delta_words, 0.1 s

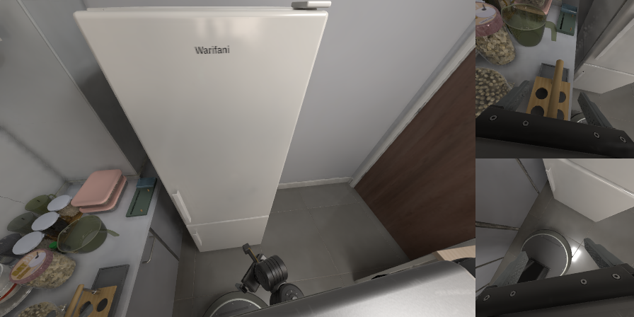R 40 774 141, -30 94 17, 63 5 78, 110. L -513 677 17, -10 70 71, 99 1 13, 95. Base. Camera 976, 0 70 72, 100 0 0

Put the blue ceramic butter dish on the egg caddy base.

R right 0 L right 1 tipaway 0 open 15 B500500500
